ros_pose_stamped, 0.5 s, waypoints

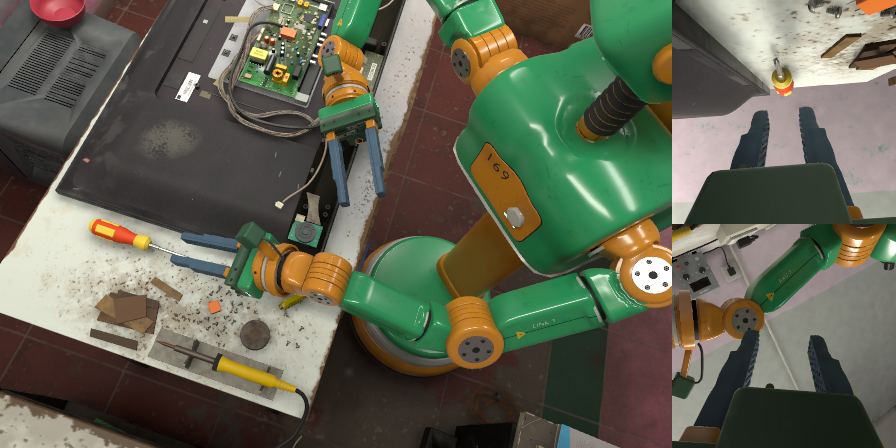R 316 -83 166, 35 94 2, -84 30 46, 40. L 555 -144 63, 63 -65 -43, 71 70 -1, 24. Camera 546 141 771, -27 -30 -92, -88 45 11
right_pose: {position: {x: 0.3162, y: -0.0832, z: 0.1659}, orientation: {x: -0.254, y: 0.654, z: 0.533, w: 0.473}}
right_gripper: {position: 0.0398}
left_pose: {position: {x: 0.5547, y: -0.1436, z: 0.0630}, orientation: {x: 0.323, y: 0.780, z: -0.212, w: 0.492}}
left_gripper: {position: 0.0240}

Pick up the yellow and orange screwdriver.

right_pose: {position: {x: 0.3161, y: -0.0830, z: 0.1656}, orientation: {x: -0.255, y: 0.653, z: 0.533, w: 0.473}}
left_pose: {position: {x: 0.5604, y: -0.1511, z: 0.0171}, orientation: {x: 0.317, y: 0.780, z: -0.208, w: 0.497}}
